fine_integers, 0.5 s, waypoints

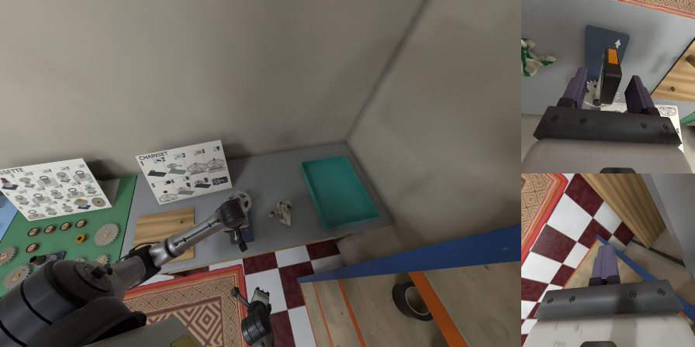R 195 33 71, 41 24 -88, 89 14 44, 0. L 333 242 195, 0 0 -100, -72 70 0, 60. Base. Head 35 57. Camera 217 40 949, 44 31 -84, 58 -81 0
19537,3314,7063,18405,22347,6803,0,33342,24160,19465,12191,-28943,-26,5971,0,0,0,6188,9994

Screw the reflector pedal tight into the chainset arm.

19542,3281,7059,18406,22347,6803,4000,32484,24179,24509,12601,-29914,722,9371,-9,-1,0,6211,9996
